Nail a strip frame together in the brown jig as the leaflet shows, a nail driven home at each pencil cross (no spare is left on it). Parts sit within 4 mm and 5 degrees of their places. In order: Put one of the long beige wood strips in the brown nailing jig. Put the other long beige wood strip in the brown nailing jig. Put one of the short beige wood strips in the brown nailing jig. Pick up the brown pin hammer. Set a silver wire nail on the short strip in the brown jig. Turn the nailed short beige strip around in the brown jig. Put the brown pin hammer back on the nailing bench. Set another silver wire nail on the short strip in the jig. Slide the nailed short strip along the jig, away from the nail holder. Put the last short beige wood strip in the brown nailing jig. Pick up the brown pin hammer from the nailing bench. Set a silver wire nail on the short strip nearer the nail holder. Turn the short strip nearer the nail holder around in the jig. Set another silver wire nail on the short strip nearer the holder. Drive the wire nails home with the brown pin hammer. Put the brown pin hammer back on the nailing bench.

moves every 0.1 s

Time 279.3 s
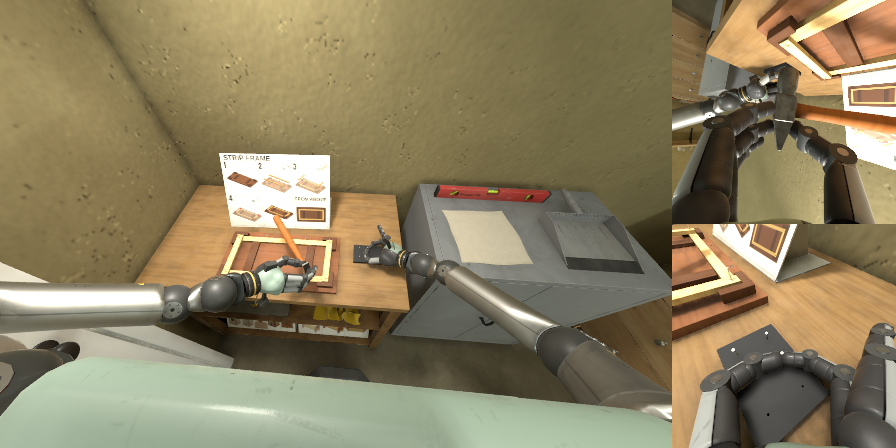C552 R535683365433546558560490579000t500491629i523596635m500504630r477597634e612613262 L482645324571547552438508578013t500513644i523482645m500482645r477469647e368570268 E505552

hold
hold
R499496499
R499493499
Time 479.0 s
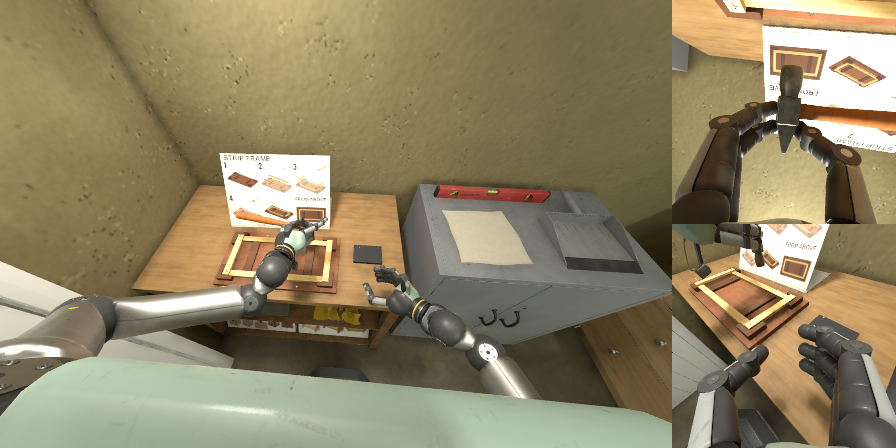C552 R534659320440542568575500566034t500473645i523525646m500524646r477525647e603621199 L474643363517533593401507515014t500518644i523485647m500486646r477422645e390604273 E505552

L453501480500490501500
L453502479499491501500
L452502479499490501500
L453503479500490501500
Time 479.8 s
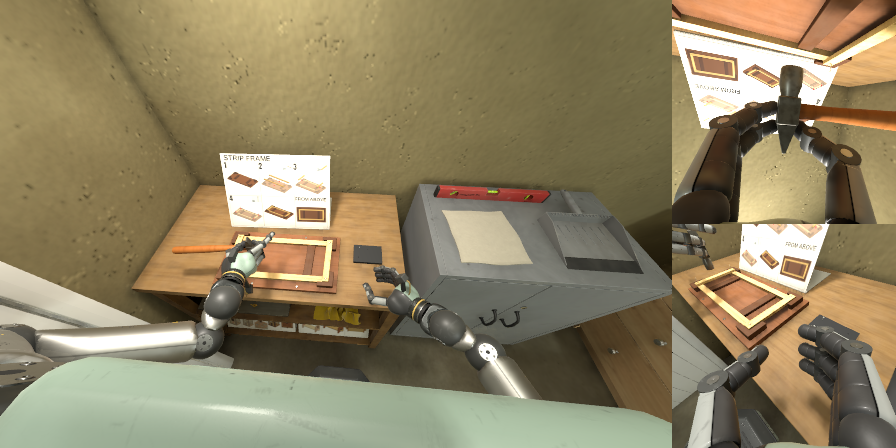C552 R534659320440542568575500566034t500473645i523525646m500524646r477525647e603621200 L433647345491535593401506488014t500518644i523485647m500486646r477422645e375593258 E505552

L455507479499490501500e488490477
L456507480499491501500e490491475
L463506483500492501500e492492480
L472504487500494501500e495494487
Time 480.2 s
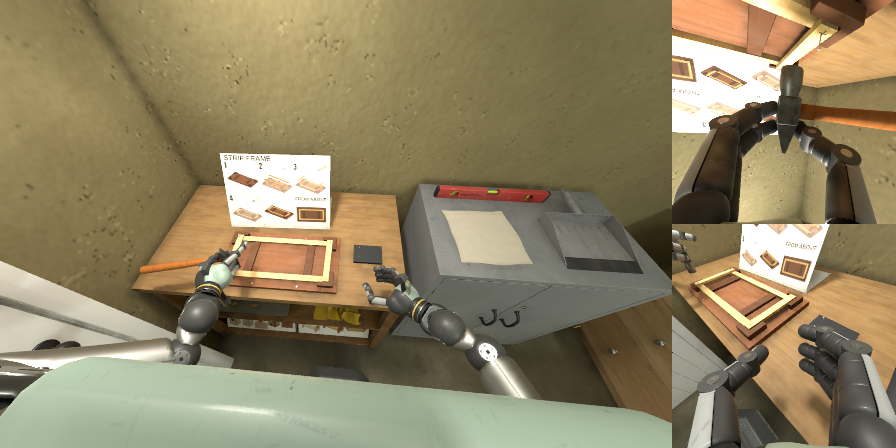C552 R534659320440542568575499566034t500473645i523525646m500524646r477525647e603621200 L414651337479536591403505475014t500518644i523485647m500486646r477422645e370588248 E505552

L483502492500496501500
L492500496
hold
hold
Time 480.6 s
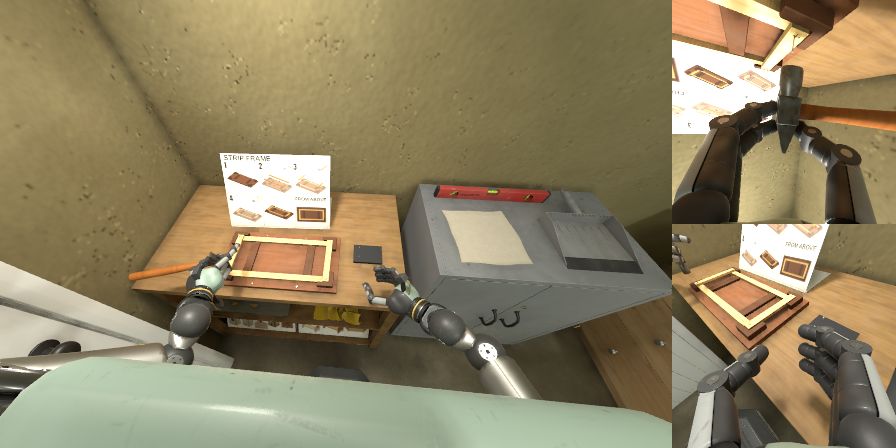C552 R534659320440542568575500566034t500473645i523525646m500524646r477525647e603621200 L409652335475536590404505472014t500518644i523485647m500486646r477422645e369587246 E505552

hold
hold
L502499499
hold
L502498499
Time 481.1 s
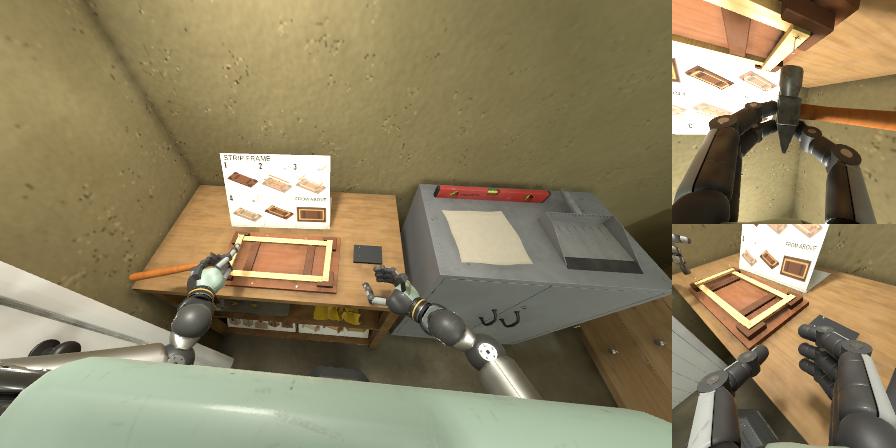C552 R534659320440542568575500566034t500473645i523525646m500524646r477525647e603621200 L409652335475536590404505472014t500518644i523485647m500486646r477422645e370588246 E505552

hold
hold
hold
L503499509498501500500
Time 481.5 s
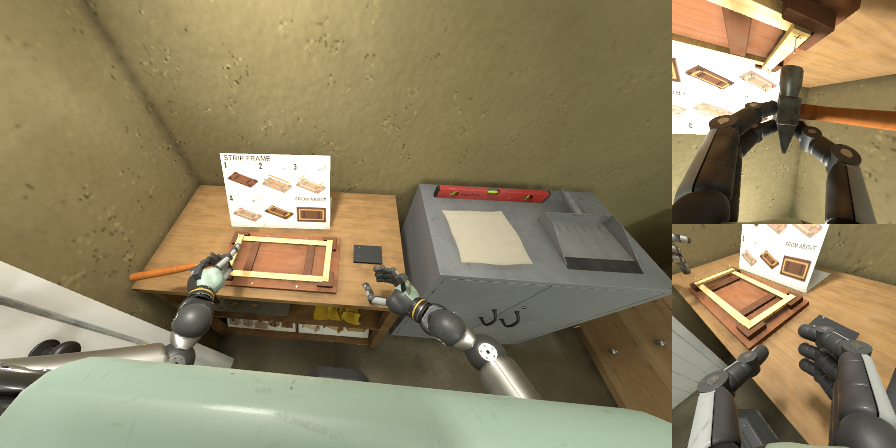C552 R534659320440542568575499566034t500473645i523525646m500524646r477525647e603621200 L410652336475537590404505472014t500518644i523485647m500486646r477422645e370588247 E505552

L507500522497502500500
L510500532497503500500
L512502536496504500500
L510505535496504500500
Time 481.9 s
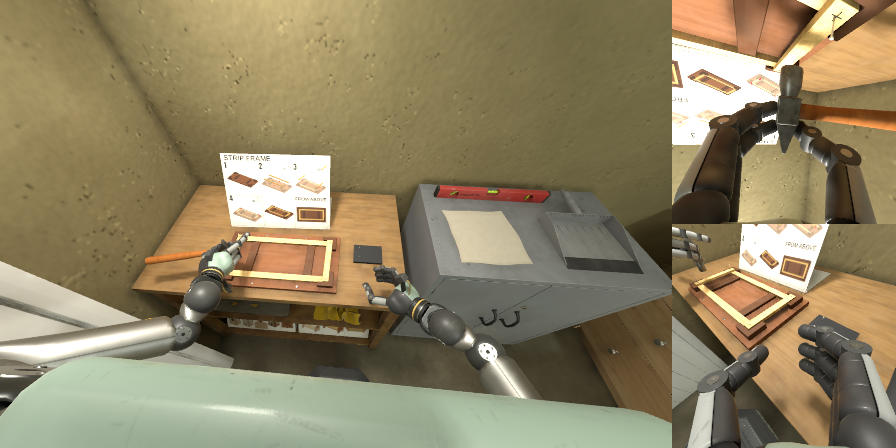C552 R534659320440542568575500566034t500473645i523525646m500524646r477525647e603621200 L414654350480541589403504476014t500518644i523485647m500486646r477422645e370588251 E505552

L509509529497503499500
L507514518497502499500
L504516508498502500500
L502516502
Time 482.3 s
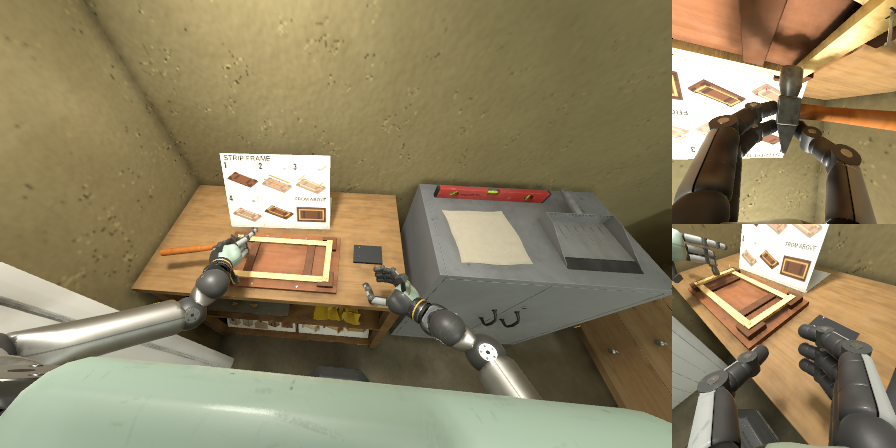C552 R534659320440542568575500566034t500473645i523525646m500524646r477525647e603621199 L416660358482544588402504479014t500518644i523485647m500486646r477422645e373591255 E505552

L501514499
L501508499
hold
hold
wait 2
